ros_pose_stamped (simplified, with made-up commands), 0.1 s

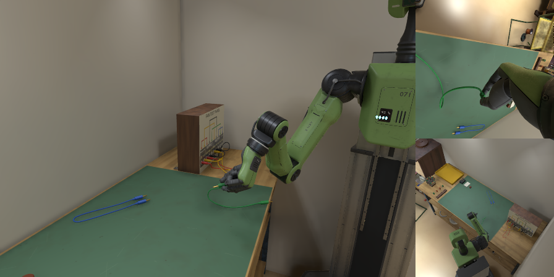R 489 -330 134, 22 -81 -55, 52 57 -64, 0, tips 11 38 124, 16 59 125, 7 44 65, -10 42 58. Base. Camera 1028 101 478, -70 -65 -28, -68 73 1
pose: {position: {x: 0.4889, y: -0.3301, z: 0.1337}, orientation: {x: 0.195, y: 0.858, z: -0.421, w: 0.223}}
gripper: {position: 0.0000}
thumb: {thumb_x: 0.0113, thumb_y: 0.0375, thumb_z: 0.1242}
index: {index_x: 0.0163, index_y: 0.0592, index_z: 0.1254}
middle: {middle_x: 0.0066, middle_y: 0.0444, middle_z: 0.0654}
ring: {ring_x: -0.0100, ring_y: 0.0424, ring_z: 0.0581}
base: {forward: 0.0000, left: 0.0000, turn_left: 0.000}

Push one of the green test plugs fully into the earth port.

pose: {position: {x: 0.4888, y: -0.3301, z: 0.1337}, orientation: {x: 0.195, y: 0.858, z: -0.421, w: 0.223}}
gripper: {position: 0.0003}
thumb: {thumb_x: 0.0124, thumb_y: 0.0439, thumb_z: 0.1225}
index: {index_x: 0.0170, index_y: 0.0533, index_z: 0.1236}
middle: {middle_x: 0.0066, middle_y: 0.0445, middle_z: 0.0656}
ring: {ring_x: -0.0099, ring_y: 0.0423, ring_z: 0.0577}
base: {forward: 0.0000, left: 0.0000, turn_left: -0.004}
